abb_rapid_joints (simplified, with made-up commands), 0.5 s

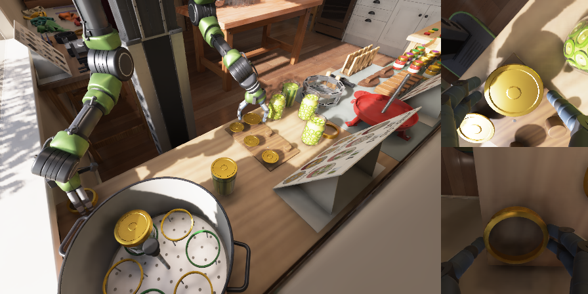R joints 49 -7 85 -36 -97 -50, 222 -502 29, 1 -14 -99, 100 9 0, 84, tips 0 -49 145, 12 52 146, -12 52 147. L joints -8 -32 105 -37 -49 -116, 284 241 38, -1 -1 -100, 79 61 -1, 95, tips 0 57 146, 12 -56 146, -12 -55 147. Torso joints 792. Base. Camera 787 -332 641, -54 41 -73, 62 79 -2
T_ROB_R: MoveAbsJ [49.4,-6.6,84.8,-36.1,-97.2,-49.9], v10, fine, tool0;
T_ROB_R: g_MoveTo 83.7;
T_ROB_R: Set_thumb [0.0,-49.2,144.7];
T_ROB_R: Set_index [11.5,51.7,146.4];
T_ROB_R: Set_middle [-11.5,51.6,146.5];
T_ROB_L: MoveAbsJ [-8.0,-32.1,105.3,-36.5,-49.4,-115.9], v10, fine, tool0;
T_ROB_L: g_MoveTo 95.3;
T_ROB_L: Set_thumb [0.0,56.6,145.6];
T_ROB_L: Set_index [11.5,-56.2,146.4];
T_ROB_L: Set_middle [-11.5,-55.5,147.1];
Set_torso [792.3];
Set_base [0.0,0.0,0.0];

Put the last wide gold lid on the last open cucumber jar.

T_ROB_R: MoveAbsJ [39.8,-12.6,107.0,-41.1,-107.8,-67.5], v200, fine, tool0;
T_ROB_R: g_MoveTo 68.5;
T_ROB_R: Set_thumb [0.0,-15.7,139.8];
T_ROB_R: Set_index [11.5,22.6,144.5];
T_ROB_R: Set_middle [-11.5,23.6,144.5];
T_ROB_L: MoveAbsJ [-8.0,-32.1,105.3,-36.6,-49.4,-115.8], v10, fine, tool0;
T_ROB_L: Set_thumb [0.0,56.8,145.6];
T_ROB_L: Set_index [11.5,-55.6,147.2];
T_ROB_L: Set_middle [-11.5,-55.8,147.1];
Set_base [0.1,0.0,0.0];
